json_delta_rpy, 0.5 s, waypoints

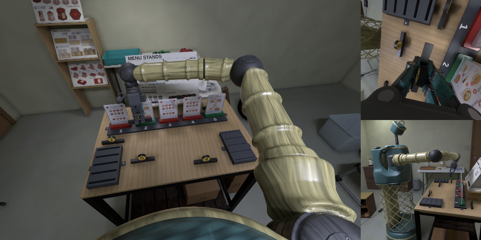R 729 -11 136, -26 2 -96, 95 -16 -26, 15. Base. Head -19 44. Camera 128 -27 671, 68 -23 -69, -32 -95 0

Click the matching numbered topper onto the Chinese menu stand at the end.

{"arm": {"position": {"x": 128.1, "y": 91.3, "z": 67.2}, "rotation": {"roll": 0.7, "pitch": 8.3, "yaw": -0.1}, "grip": 0.00}}
